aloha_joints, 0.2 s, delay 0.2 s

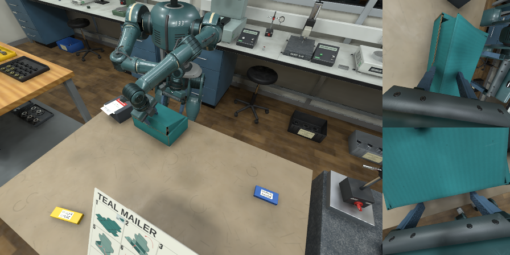R joints 74 -6 -93 90 -124 97 114, 394 103 59, 33 -10 -94, -30 -95 0, 110. L joints 99 -5 -137 37 -35 93 -78, 534 61 117, -38 3 -92, -88 29 37, 51. Torso joints 436. Base. Camera 1072 399 719, -65 -17 -74, -29 96 3
[1.736, -0.091, -2.392, 0.639, -0.606, 1.620, -1.365, 0.46, 1.290, -0.108, -1.622, 1.574, -2.168, 1.696, 1.983, 1.00, 0.436, 0.000, 0.000, 0.000]

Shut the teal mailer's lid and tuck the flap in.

[1.849, 0.098, -2.260, 1.052, -0.826, 1.275, -1.194, 0.62, 1.290, -0.108, -1.621, 1.573, -2.168, 1.696, 1.983, 1.00, 0.436, 0.000, 0.000, 0.000]
